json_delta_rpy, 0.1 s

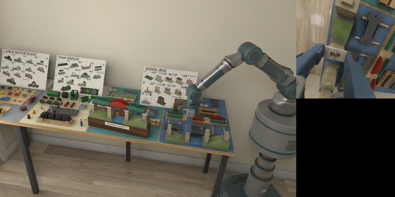R 76 627 114, 7 -4 -100, 93 -37 8, 57. Base. Camera -1169 1213 1102, 83 -21 -52, -21 -98 5

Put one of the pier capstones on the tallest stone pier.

{"arm": {"position": {"x": 0.0, "y": 0.0, "z": -0.6}, "grip": 0.52}}
